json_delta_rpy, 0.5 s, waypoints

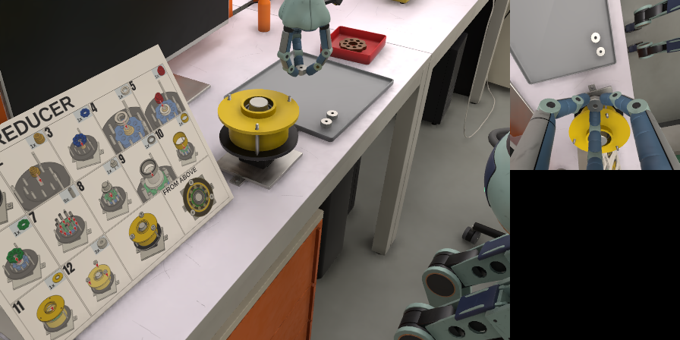R 432 62 166, 1 -1 -100, -68 73 -1, 19, tips 0 -17 146, 15 8 146, -15 9 146. Base. Camera -3 918 657, 42 -67 -61, -85 -53 0

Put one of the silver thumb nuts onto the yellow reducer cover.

{"arm": {"position": {"x": -6.8, "y": 54.1, "z": 15.4}, "rotation": {"roll": 0.4, "pitch": 0.3, "yaw": 50.2}, "grip": 0.03, "thumb": {"thumb_x": 0.0, "thumb_y": 9.9, "thumb_z": -4.7}, "index": {"index_x": -13.0, "index_y": -6.9, "index_z": -7.0}, "middle": {"middle_x": 13.4, "middle_y": -7.6, "middle_z": -7.6}}}
